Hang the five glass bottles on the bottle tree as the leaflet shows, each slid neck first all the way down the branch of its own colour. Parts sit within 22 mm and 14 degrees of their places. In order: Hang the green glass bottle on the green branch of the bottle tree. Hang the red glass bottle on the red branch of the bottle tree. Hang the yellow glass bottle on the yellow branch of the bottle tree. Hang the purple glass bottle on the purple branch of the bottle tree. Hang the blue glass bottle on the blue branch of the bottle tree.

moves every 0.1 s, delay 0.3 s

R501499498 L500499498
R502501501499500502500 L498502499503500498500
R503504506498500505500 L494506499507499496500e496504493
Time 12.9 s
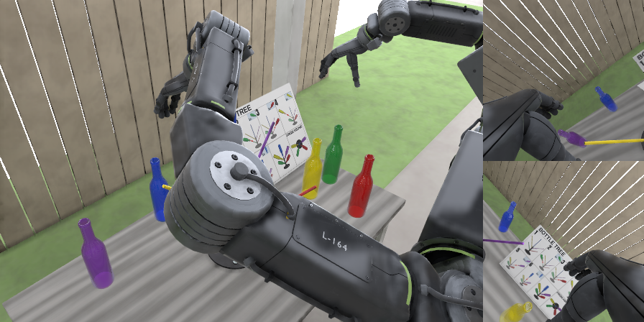C536 R566603483500600500419500558081t513490603i518589604m503590605r489590602l476588586e659572456 L475592411500600500581500442081t513510603i518411604m503410605r489410602l476412586e495565322

R504510514496499512500 L486513499514497491500e491514484
R504518521493498519500 L477519499522495486500e485526475
R501527527490498525500e500618518 L470525497528492480500e482537469
R498534531488499528500e486630510 L466527494530488476500
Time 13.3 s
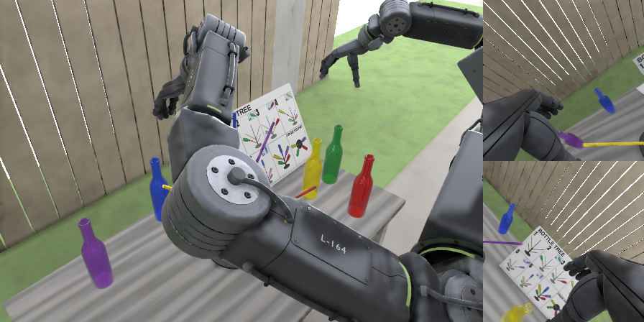C536 R567604484497600498419498558081t513490603i518589604m503590605r489590602l476588586e660574457 L474593411503600504581500442081t513510603i518411604m503410605r489410602l476412586e494565321

R503543537486502530500e482624493 L465527491529484473500
R515551542484506531500 L465527488525481471500
R530557544482511531500 L468525485521479469500
R542561543480514530500 L471523484517478467500
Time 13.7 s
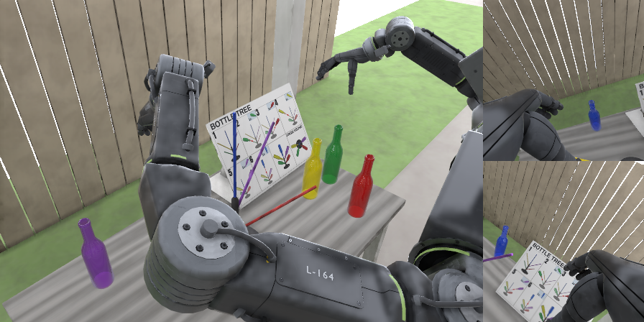C536 R566613494467594487421481558081t513490603i518589604m503590605r489590602l476588586e661608462 L465601412524590535587496450081t513510603i518411604m503410605r489410602l476412586e489575312

R548564539479516528500 L473521483514478465500
R551565535479517525500 L474519482512478465500
R550567529479518524500 L475518481511479464500
R548569524479518523500 L476517480510479464500
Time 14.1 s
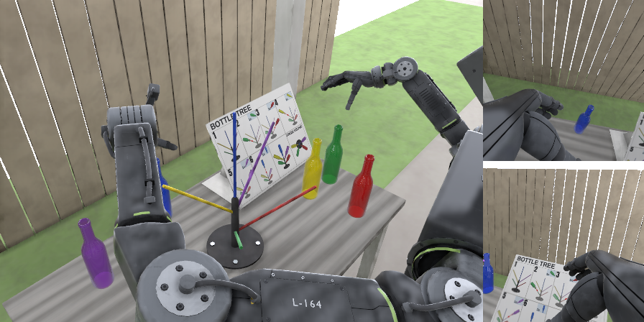C536 R574631508434570474438468572081t513490603i518589604m503590605r489590602l476588586e656642452 L454609408542566563591472469081t513510603i518411604m503410605r489410602l476412586e486587304

R542574517478518523500 L477516479509479464500
R536578510478517522500 L478516479508479463500
R526580503478516522500 L479515479507479463500
R515580497478515521500 L480515478507480463500e500511496
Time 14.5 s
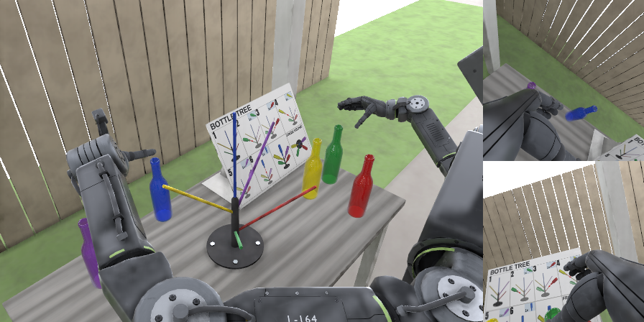C536 R590653518412541476464473589081t513490603i518589604m503590605r489590602l476588586e652659438 L446614403546537581576437485081t513510603i518411604m503410605r489410602l476412586e485594301

R505568493481512518500 L480514478507480463500e500511496
R498551492486509513500 L481514477508481463500e499511496
R496530493492506507500 L482513478508481463500
R498514496496503503500 L483512479507482464500
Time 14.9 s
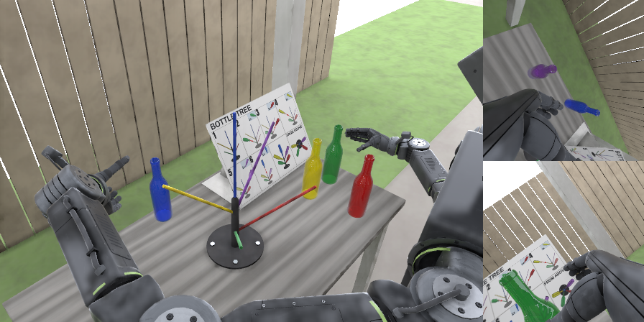C536 R598679520401510487486491599081t513490603i518589604m503590605r489590602l476588586e643668430 L438619397535511593544410494081t513510603i518411604m503410605r489410602l476412586e485599299

L486509482506485470500
L490507487505489477500
L494504492503493486500
hold
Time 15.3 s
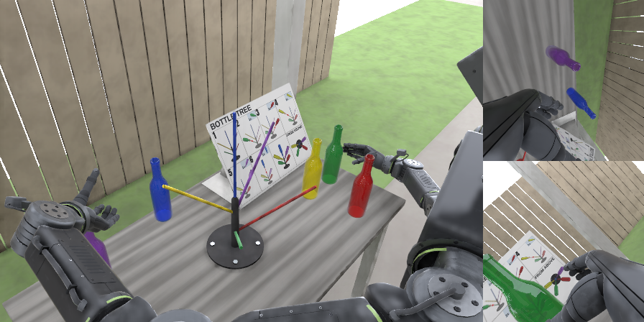C536 R597689518400500493493500600081t513490603i518589604m503590605r489590602l476588586e637671427 L430623390514492599503400492081t513510603i518411604m503410605r489410602l476412586e485603297

hold
L501499499
hold
hold
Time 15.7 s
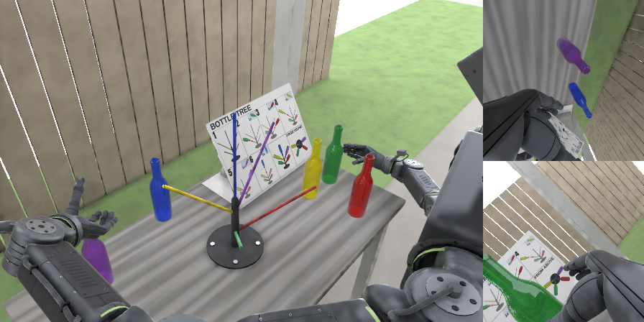C536 R597690518400500493493500600081t513490603i518589604m503590605r489590602l476588586e637671427 L427624387504488599487402488081t513510603i518411604m503410605r489410602l476412586e485605297

hold
hold
L502499499
R501499499 L502498498
hold
hold
R501499500
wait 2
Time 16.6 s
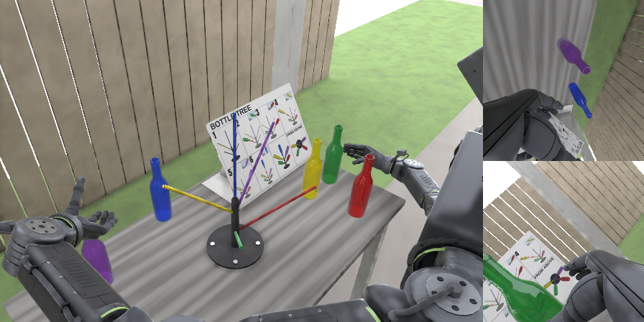C536 R597689518400500493493500600081t513490603i518589604m503590605r489590602l476588586e637671427 L428624387504488599487402488081t513510603i518411604m503410605r489410602l476412586e485605297

R495496496t500503501i500497501m500497500r500497500l500498501
R488493492t500505501i500495501m500495500r500495500l500497502
R478493490m500495500r500495500
R471494491501500501500t500505500i500495500m500495500r500495500
R467496493t500505500i500496500m500495500r500495500l500497502
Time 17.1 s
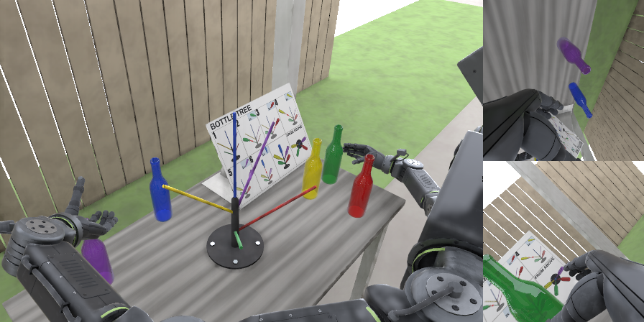C536 R597689518400500493493500600081t513490603i518589604m503589605r489589602l476587586e637671427 L428624387504488599487402488081t513510603i518411604m503410605r489410602l476412586e485605297

R466498495t500506501m500498500l500496502
R470499496t500521501i500489501m500494500
R475499497t500501500i500499500m500498500
R482499498t500496499m500499500
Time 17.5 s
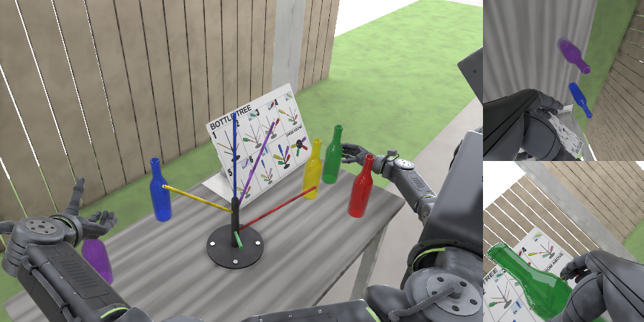C536 R586687515400500493493499600071t513498604i518581605m503582605r490582602l476584588e634673423 L428624387504488599487402488081t513510603i518411604m503410605r489410602l476412586e485605297

R488499498t500490499
hold
R498499499
Rl501500500
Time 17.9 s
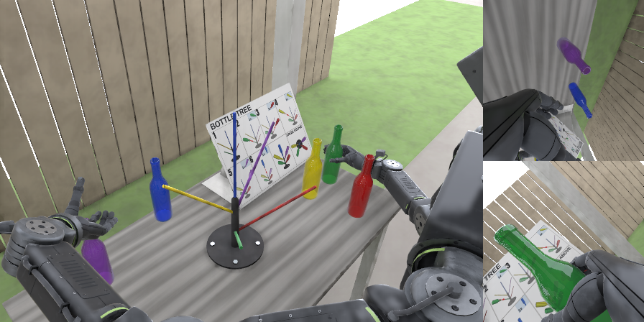C536 R578687514400500493493499600065t513502605i518579606m503579605r490581602l476581589e629674422 L428624387504488599487402488081t513510603i518411604m503410605r489410602l476412586e485605296

R500500499
hold
hold
Rl500499501
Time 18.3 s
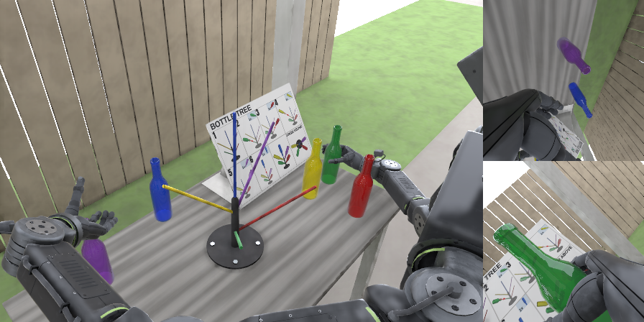C536 R577687514400500493493499600068t513499605i518579605m503580605r490581602l476581589e628674422 L428624387504488599487402488081t513510603i518411604m503410605r489410602l476412586e485605296

Rt500502500i500497500m500497500r500497500l499500500
Rt500505500i500495500m500495500r500495500
Rm500495500r500495500l499501499
Rt500504500i500495500m500495500r500495500l500502499
Rt500504500i500495500m500495500r500495500l500503499
Rt500504500i500495500m500495500r500495500
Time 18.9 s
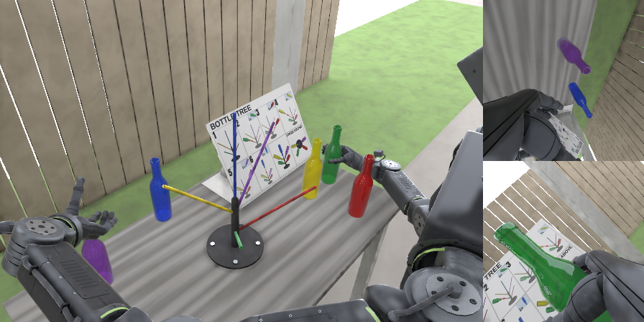C536 R576687514400500493493499600064t513501605i518577605m503578605r490578602l477582589e628674422 L428624387504488599487402488081t513510603i518411604m503410605r489410602l476412586e485605296

Rt500504500i501500500m500495500r500495500l500503499
Rt500504500i500501500m500495500r500495500
Rt500504500m500495500r500495500
Rt500504500m500495500r500495500
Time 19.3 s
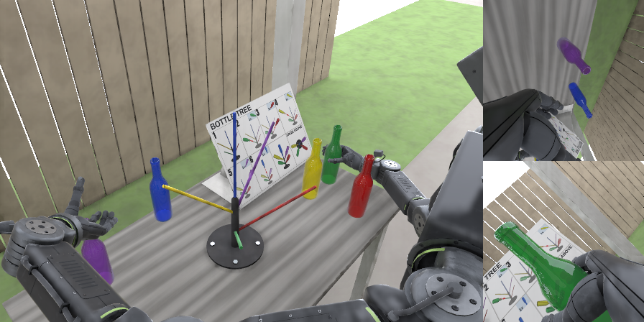C536 R576687514400500493493499600053t513506605i518571605m504572605r490572602l476585588e628674422 L428624387504488599487402488081t513510603i518411604m503410605r489410602l476412586e485605296

Rt500504500m500495500r500501500l500501499
Rt500504500m500495500r500502500l500501499
Rt500499500m500499500r500502500
Rt501515498i500491500m500495499r500498500
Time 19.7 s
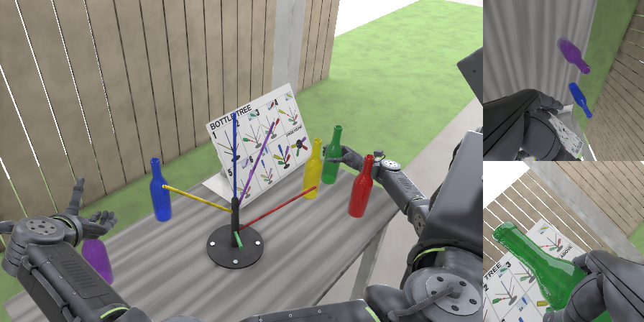C536 R576687514400500493493499600047t513510605i518572605m504566605r490567602l476587586e628674422 L428624387504488599487402488081t513510603i518411604m503410605r489410602l476412586e485605296

Rt502532491i499481498m500491497r500496499l500499501
Rt504544481i499475495m500486495r500494499
Rt504538483m500485494r500493499
Rt504539482i500475494m501482494r500493499
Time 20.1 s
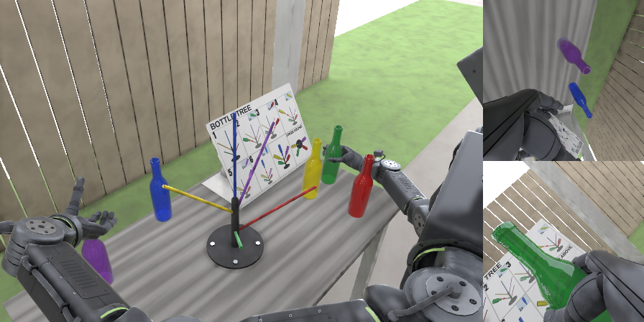C536 R576687514400500493493499600044t513511605i518572605m504564606r490569602l476587586e628674422 L428624387504488599487402488081t513510603i518411604m503410605r489410602l476412586e485605296

Rt503537483i500476495r500492499
hold
R501499500l500499500
hold
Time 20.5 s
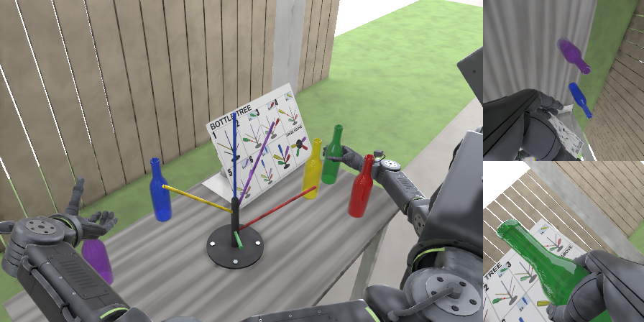C536 R576687514400500493493499600033t514520603i517567604m503563605r489567602l477586587e628674422 L427624387504488599487402488081t513510603i518411604m503410605r489410602l476412586e485605296

hold
R501491500499500500500r501493499l500493504
R501481500l500485506
R501463496505498496500e518499498
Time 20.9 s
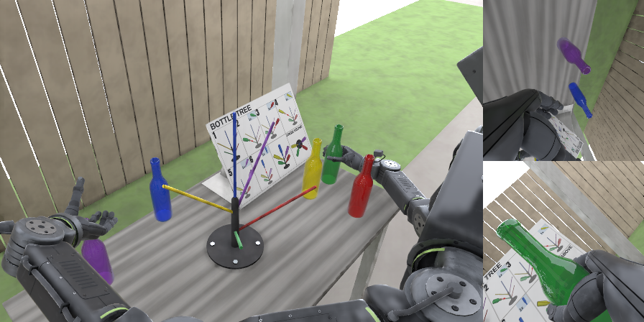C536 R576687514400500493493499600032t514519603i517566604m504562605r489566602l477585587e628674422 L427624387504488599487402488081t513510603i518411604m503410605r489410602l476412586e485605296

R501448490512495491500t503538483l501499501
R500440484520491485500t500540483r500494499l502500500
R498440478526488481500
R494439474531486478500
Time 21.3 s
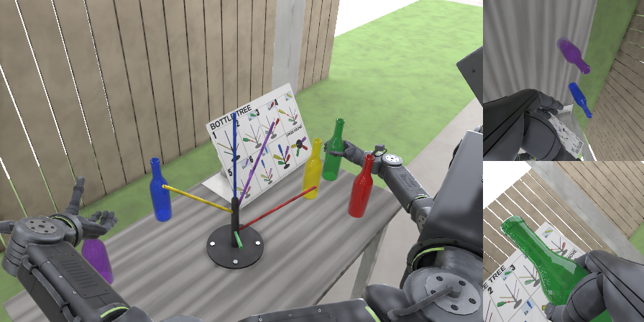C536 R576682514400501492492499600032t516518603i517565604m504560605r490564602l475577591e630675421 L427624387504488599487402488081t513510603i518411604m503410605r489410602l476412586e485605296

R488437470533486477500t499540483i501479496l502500500
R480438468534487478500
R472441466534487479500
R464446465535488480500t500539483l501500500
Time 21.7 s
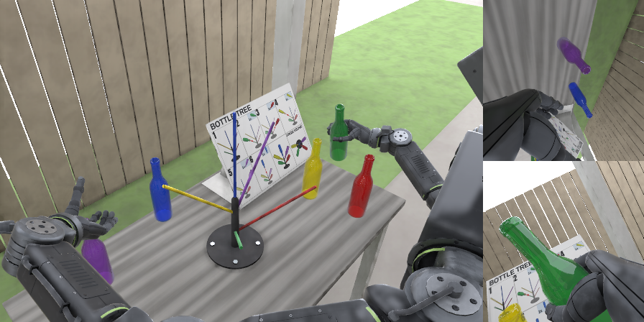C536 R575660506406529484475472593032t515518603i517565604m504560605r490564602l476579590e642672422 L428624387504488599487402488081t513510603i518411604m503410605r489410602l476412586e485605296

R459451464537488481500
R455455463538489483500
R453458462538489485500l500501500
R452462462539490486500
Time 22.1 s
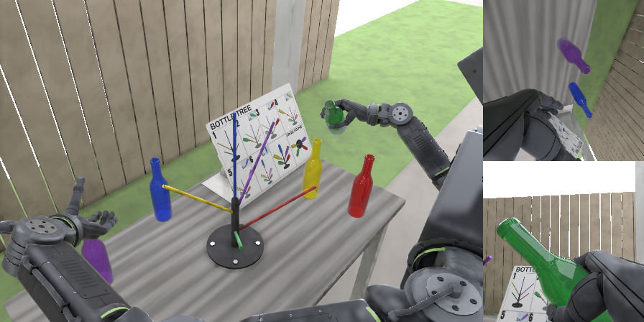C536 R565642495420559489452448571032t513518603i518565604m504561605r490565602l477581589e649666430 L428624387504488599487402488081t513510603i518411604m503410605r489410602l476412586e485605297

R453465461539490487500e475478536
R456469462539490489500
R459472463536491490500
R469478471530493493500
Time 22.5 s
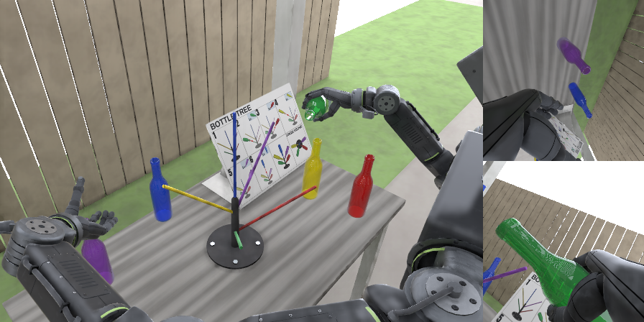C536 R549629483433574510434435537032t513518603i518565604m504561605r490565602l477582589e647658442 L428624387504488599487402488081t513510603i518411604m503410605r489410602l476412586e485605296

R479484479521495495500
R490491489512497498500
R496495495 L502499500
hold
